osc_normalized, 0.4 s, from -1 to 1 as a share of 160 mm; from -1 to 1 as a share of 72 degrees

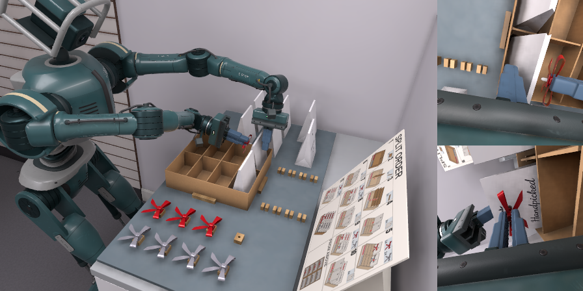R 556 154 130, 97 -13 -19, -19 3 -98, 7. L 630 146 128, -4 -26 -97, -99 14 0, 0. Base. Camera 731 -839 778, -22 80 -55, 96 27 1

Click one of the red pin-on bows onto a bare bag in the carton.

[0.082, -0.009, -0.018, 0.000, 0.000, 0.000, 0.88, -0.019, 0.003, -0.002, 0.000, 0.000, 0.000, 0.99, 0.000, 0.000, 0.000]
